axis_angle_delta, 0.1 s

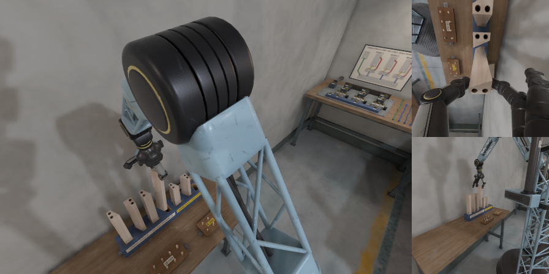R 586 334 376, 8 -10 -99, 82 58 1, 37, tips 0 -33 175, 30 102 174, 0 28 178, -30 99 175. Base. Camera 25 193 1020, 76 -10 -64, -13 -99 0

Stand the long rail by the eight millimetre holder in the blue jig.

position: 0.0 0.1 -0.3; rotation: -0.55 -0.81 0.22 2.3; gripper: 2.2; thumb: 0.0 1.4 -0.4; index: 0.0 0.0 0.0; middle: 0.0 -2.1 -0.6; ring: 0.0 0.0 0.0
base: 0.0 0.0 0.0
